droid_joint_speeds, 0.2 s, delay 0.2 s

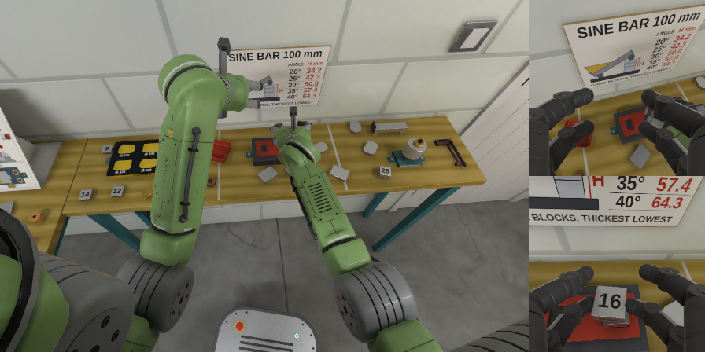R joints -26 -20 82 32 -10 -49 126, 663 8 111, 82 10 -57, 18 -98 8, 43, tips 18 -30 147, 18 30 147, -18 15 144, -18 -30 149. L joints -9 -37 96 75 28 -101 125, 577 137 314, 77 -5 -63, -7 -100 0, 46, tips 18 31 147, 18 -31 147, -18 -32 146, -18 31 147. Torso joints 766. Base. Camera 102 10 719, 53 7 -84, 14 -99 0

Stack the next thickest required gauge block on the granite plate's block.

[0.27, -0.05, -0.07, -0.03, 0.88, 0.36, -1.11, 0.66, 0.000, 0.000, 0.000, 0.000, 0.000, 0.000, 0.000, 0.000, 0.000, 0.000, 0.000, 0.000, 0.01, 0.00, 0.00, 0.00, 0.01, 0.00, 0.00, 0.64, 0.000, 0.000, 0.000, 0.000, 0.000, 0.000, 0.000, 0.000, 0.000, 0.000, 0.000, 0.000, 0.000, 0.000, 0.000, 0.00]
